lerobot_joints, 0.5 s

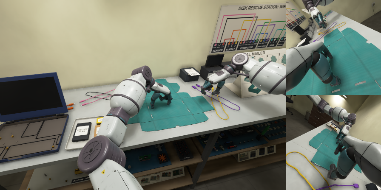R joints 111 41 -65 67 119 -80 -68, 865 -217 67, 1 21 -98, 1 98 21, 27, tips 24 25 133, 25 91 135, 8 54 93. L joints 108 28 -60 67 96 -79 -52, 888 81 22, 1 -1 -100, -9 100 -1, 59, tips 20 -2 153, 20 -107 154, 8 -54 91. Torso joints 285. Base. Camera 249 325 586, 80 -16 -58, -21 -98 -2
{"right_j1.pos": 111.3, "right_j2.pos": 41.5, "right_j3.pos": -64.6, "right_j4.pos": 66.6, "right_j5.pos": 119.0, "right_j6.pos": -80.3, "right_j7.pos": -68.3, "right_grip.pos": 23, "right_thumb_x.pos": 24.1, "right_thumb_y.pos": 25.4, "right_thumb_z.pos": 133.3, "right_index_x.pos": 24.7, "right_index_y.pos": 90.7, "right_index_z.pos": 135.0, "right_middle_x.pos": 8.5, "right_middle_y.pos": 54.5, "right_middle_z.pos": 93.1, "left_j1.pos": 108.3, "left_j2.pos": 27.8, "left_j3.pos": -60.5, "left_j4.pos": 67.4, "left_j5.pos": 96.2, "left_j6.pos": -78.8, "left_j7.pos": -51.8, "left_grip.pos": 49, "left_thumb_x.pos": 20.1, "left_thumb_y.pos": -1.8, "left_thumb_z.pos": 152.6, "left_index_x.pos": 20.0, "left_index_y.pos": -107.3, "left_index_z.pos": 154.2, "left_middle_x.pos": 8.5, "left_middle_y.pos": -54.3, "left_middle_z.pos": 90.8, "t1.pos": 285.2, "forward.pos": 0.0, "left.pos": 0.0, "turn_left.pos": 0.0}

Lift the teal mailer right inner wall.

{"right_j1.pos": 107.5, "right_j2.pos": 40.2, "right_j3.pos": -66.2, "right_j4.pos": 64.3, "right_j5.pos": 118.3, "right_j6.pos": -77.4, "right_j7.pos": -72.6, "right_grip.pos": 23, "right_thumb_x.pos": 24.1, "right_thumb_y.pos": 25.1, "right_thumb_z.pos": 133.3, "right_index_x.pos": 24.7, "right_index_y.pos": 91.3, "right_index_z.pos": 135.2, "right_middle_x.pos": 8.5, "right_middle_y.pos": 53.9, "right_middle_z.pos": 92.7, "left_j1.pos": 107.7, "left_j2.pos": 26.9, "left_j3.pos": -62.1, "left_j4.pos": 65.9, "left_j5.pos": 94.7, "left_j6.pos": -78.8, "left_j7.pos": -52.1, "left_grip.pos": 48, "left_thumb_x.pos": 21.5, "left_thumb_y.pos": -6.1, "left_thumb_z.pos": 153.2, "left_index_x.pos": 21.4, "left_index_y.pos": -110.5, "left_index_z.pos": 154.4, "left_middle_x.pos": 8.5, "left_middle_y.pos": -54.3, "left_middle_z.pos": 90.9, "t1.pos": 283.9, "forward.pos": 0.1, "left.pos": 0.0, "turn_left.pos": 0.0}
